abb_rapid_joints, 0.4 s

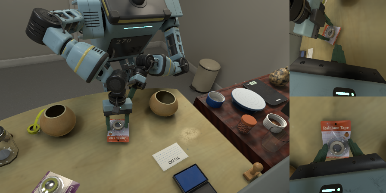R joints -36 138 50 100 -91 58 68, 576 -281 26, 20 -6 -98, -22 -98 1, 65. L joints 81 0 -68 103 21 -70 152, 484 -188 62, 50 -62 -61, -72 9 -69, 0. Torso joints 316. Camera 1047 -499 642, -62 44 -64, 48 87 13
T_ROB_R: MoveAbsJ [-36.3,137.7,50.1,99.7,-90.8,58.3,68.2], vmax, fine, tool0;
T_ROB_R: g_MoveTo 64.6;
T_ROB_L: MoveAbsJ [80.5,-0.3,-67.5,103.2,20.9,-70.5,152.2], vmax, fine, tool0;
T_ROB_L: g_MoveTo 0.0;
Set_torso [316.4];

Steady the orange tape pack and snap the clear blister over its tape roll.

T_ROB_R: MoveAbsJ [-36.6,134.6,49.6,94.8,-87.8,57.6,56.2], vmax, fine, tool0;
T_ROB_R: g_MoveTo 54.0;
